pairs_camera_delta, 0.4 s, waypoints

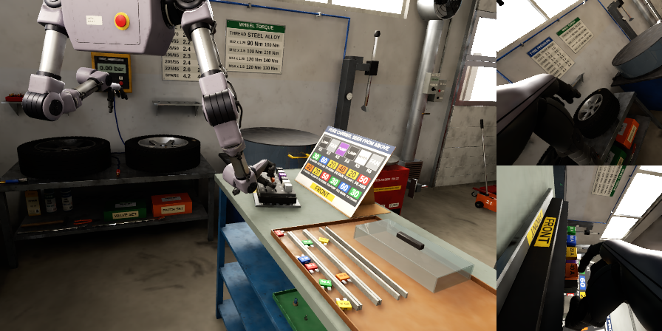R 115 60 1301, 87 40 30, 2 -62 79, 24, tips 16 20 108, 23 75 110, 5 43 74, -11 40 66, -27 38 59. L -626 -297 1522, -4 70 72, -28 68 -68, 96, tips 15 12 123, 26 -105 124, 5 -106 125, -16 -106 122, -40 -102 103. Base. Camera 508, 5 -95 -29

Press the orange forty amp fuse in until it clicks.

R: position x=-2 y=+7 z=-2 rotation rx=-1.5 ry=-0.1 rz=+0.2 grip=-2 thumb thumb_x=+0 thumb_y=-2 thumb_z=+0 index index_x=+0 index_y=-7 index_z=-1 middle middle_x=+0 middle_y=+0 middle_z=+0 ring ring_x=+0 ring_y=+0 ring_z=+0 little little_x=+0 little_y=+0 little_z=+0 | L: position x=-2 y=+0 z=-1 rotation rx=+0.0 ry=+0.0 rz=+0.1 | base forward=+0 left=+0 turn_left=+0.0
